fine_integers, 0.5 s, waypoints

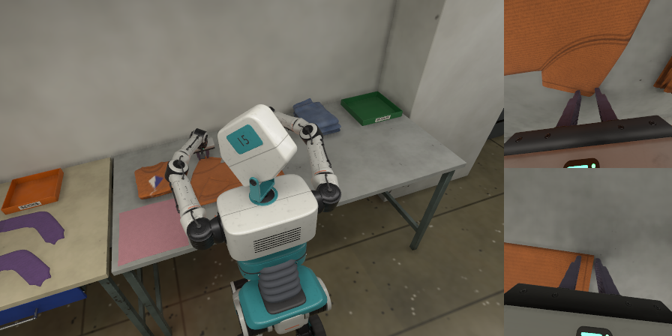R 653 -210 816, 10 0 -99, 1 -100 0, 34. L 740 148 818, 47 1 -88, -1 100 0, 35. Base. Camera -654 199 1936, 72 -17 -67, -29 -95 -8
65298,-21033,81600,-31354,-212,-1637,3404,74049,14772,81844,-157,26547,70,3488,0,0,0

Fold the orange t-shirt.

65315,-21021,81222,-31355,-210,-1635,3403,74244,14707,81313,-163,26518,56,2944,-4,0,2
